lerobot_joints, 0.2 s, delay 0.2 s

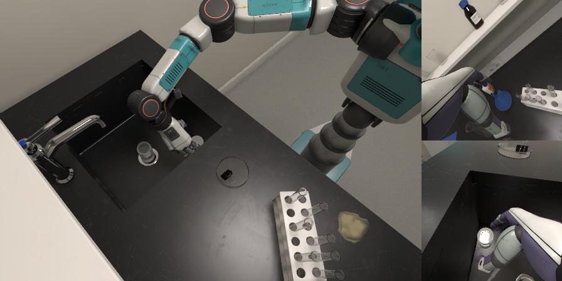R joints 85 54 -98 63 121 -86 -59, 491 -358 126, -51 -14 -85, 23 93 -29, 70, tips 15 5 122, 21 90 122, 4 91 123, -12 91 120, -28 91 103. L joints 95 38 -45 101 63 -112 46, 559 180 502, 0 0 -100, -100 0 0, 93, tips 15 10 122, 21 -103 119, 4 -105 123, -13 -106 119, -28 -102 98. Torso joints 328. Camera 760 -22 898, -35 -32 -88, -70 71 2
{"right_j1.pos": 85.3, "right_j2.pos": 53.8, "right_j3.pos": -97.5, "right_j4.pos": 63.4, "right_j5.pos": 120.8, "right_j6.pos": -85.7, "right_j7.pos": -59.3, "right_grip.pos": 75, "right_thumb_x.pos": 15.2, "right_thumb_y.pos": 5.1, "right_thumb_z.pos": 122.0, "right_index_x.pos": 20.8, "right_index_y.pos": 90.0, "right_index_z.pos": 122.1, "right_middle_x.pos": 4.0, "right_middle_y.pos": 90.6, "right_middle_z.pos": 122.7, "right_ring_x.pos": -12.4, "right_ring_y.pos": 90.9, "right_ring_z.pos": 119.6, "right_little_x.pos": -28.3, "right_little_y.pos": 90.6, "right_little_z.pos": 103.5, "left_j1.pos": 95.1, "left_j2.pos": 37.6, "left_j3.pos": -44.6, "left_j4.pos": 100.6, "left_j5.pos": 62.7, "left_j6.pos": -112.5, "left_j7.pos": 45.5, "left_grip.pos": 100, "left_thumb_x.pos": 15.0, "left_thumb_y.pos": 9.7, "left_thumb_z.pos": 122.0, "left_index_x.pos": 21.2, "left_index_y.pos": -103.4, "left_index_z.pos": 119.1, "left_middle_x.pos": 4.0, "left_middle_y.pos": -104.9, "left_middle_z.pos": 122.9, "left_ring_x.pos": -12.5, "left_ring_y.pos": -105.6, "left_ring_z.pos": 119.4, "left_little_x.pos": -28.3, "left_little_y.pos": -101.5, "left_little_z.pos": 98.4, "t1.pos": 327.7}

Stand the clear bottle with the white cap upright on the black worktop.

{"right_j1.pos": 83.9, "right_j2.pos": 51.1, "right_j3.pos": -98.0, "right_j4.pos": 62.2, "right_j5.pos": 121.6, "right_j6.pos": -88.9, "right_j7.pos": -71.7, "right_grip.pos": 75, "right_thumb_x.pos": 15.1, "right_thumb_y.pos": 5.4, "right_thumb_z.pos": 122.0, "right_index_x.pos": 20.8, "right_index_y.pos": 90.1, "right_index_z.pos": 122.0, "right_middle_x.pos": 4.0, "right_middle_y.pos": 90.4, "right_middle_z.pos": 122.6, "right_ring_x.pos": -12.5, "right_ring_y.pos": 91.1, "right_ring_z.pos": 119.6, "right_little_x.pos": -28.3, "right_little_y.pos": 90.7, "right_little_z.pos": 103.5, "left_j1.pos": 94.9, "left_j2.pos": 37.7, "left_j3.pos": -44.7, "left_j4.pos": 100.8, "left_j5.pos": 62.7, "left_j6.pos": -112.4, "left_j7.pos": 45.6, "left_grip.pos": 100, "left_thumb_x.pos": 15.0, "left_thumb_y.pos": 9.7, "left_thumb_z.pos": 122.0, "left_index_x.pos": 21.2, "left_index_y.pos": -103.4, "left_index_z.pos": 119.1, "left_middle_x.pos": 4.0, "left_middle_y.pos": -104.9, "left_middle_z.pos": 122.9, "left_ring_x.pos": -12.5, "left_ring_y.pos": -105.6, "left_ring_z.pos": 119.4, "left_little_x.pos": -28.3, "left_little_y.pos": -101.5, "left_little_z.pos": 98.4, "t1.pos": 328.9}
